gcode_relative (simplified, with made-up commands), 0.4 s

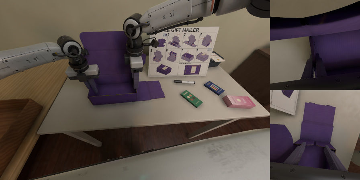R 487 -81 872, 1 -1 -100, -100 7 -1, 70. L 505 159 818, 0 2 -100, -7 -100 -2, 8. Base. Camera 142 -14 1234, 61 -12 -78, -19 -98 0

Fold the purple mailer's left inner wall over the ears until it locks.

T1 G91 G1 X0.0 Y0.0 Z0.0 A0.0 B0.0 C0.0 S70.8
T2 G91 G1 X0.1 Y-0.1 Z-19.2 A0.0 B0.0 C0.0 S0.4
